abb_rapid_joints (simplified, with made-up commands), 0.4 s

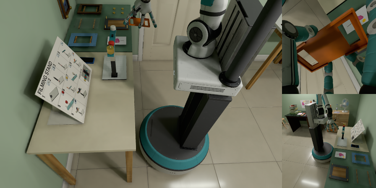R joints 42 2 134 -1 28 35, 378 -291 1052, 20 -19 -96, 21 -95 23, 66, tips 0 -44 146, 89 -29 145, 25 32 146, -24 31 146, -100 -33 140. Torso joints 739. Base. Camera 281 753 1647, 3 -62 -78, -99 -11 5
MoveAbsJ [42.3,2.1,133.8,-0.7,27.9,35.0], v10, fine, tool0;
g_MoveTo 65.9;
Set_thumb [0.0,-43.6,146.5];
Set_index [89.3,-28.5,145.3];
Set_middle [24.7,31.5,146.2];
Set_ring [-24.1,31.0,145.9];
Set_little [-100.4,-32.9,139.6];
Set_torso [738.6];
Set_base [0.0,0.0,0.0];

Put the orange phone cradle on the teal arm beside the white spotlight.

MoveAbsJ [30.6,6.0,121.1,0.3,45.7,49.3], v300, fine, tool0;
g_MoveTo 50.8;
Set_thumb [0.0,-11.5,133.2];
Set_index [89.9,-29.2,144.5];
Set_middle [29.4,7.6,138.7];
Set_ring [-28.4,6.2,137.9];
Set_little [-100.2,-32.9,139.8];
Set_base [0.0,-0.2,0.0];
